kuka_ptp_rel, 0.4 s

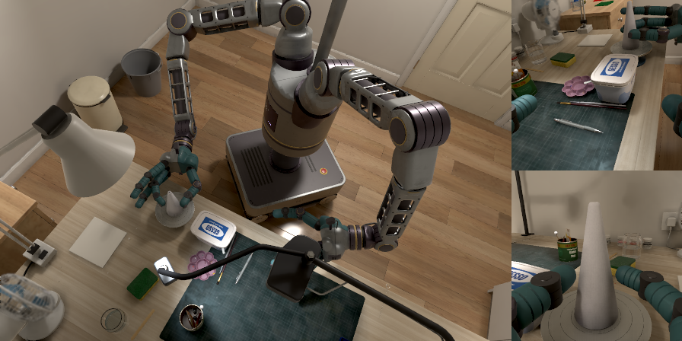R joints 23 92 40 96 96 36 -107, 694 368 857, 34 94 7, 94 -34 -1, 50, tips 0 -42 232, 37 131 229, 0 37 234, -37 131 229. L joints 80 34 -10 113 72 84 -88, 374 636 903, 91 -35 -24, -39 -91 -16, 163, tips 0 101 232, 37 -164 206, 0 -91 234, -37 -164 206. Torso joints 20. Camera 659 937 2017, -23 -45 -86, -94 32 8

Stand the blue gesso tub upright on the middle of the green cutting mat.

R: PTP_REL {A1 4.36, A2 -3.25, A3 -1.47, A4 5.59, A5 -1.28, A6 1.23, A7 -0.36}
R: GRIP(104.5)
R: SET_thumb({thumb_x 0.0, thumb_y -23.2, thumb_z 0.2})
R: SET_index({index_x 0.0, index_y 19.2, index_z -13.8})
R: SET_middle({middle_x 0.0, middle_y 22.9, middle_z 0.1})
R: SET_ring({ring_x 0.0, ring_y 19.2, ring_z -13.1})
L: PTP_REL {A1 -6.31, A2 -3.31, A3 -0.09, A4 -0.04, A5 -2.69, A6 -7.53, A7 4.90}
L: GRIP(140.1)
L: SET_thumb({thumb_x 0.0, thumb_y -11.0, thumb_z 0.3})
L: SET_middle({middle_x 0.0, middle_y 7.3, middle_z 0.1})
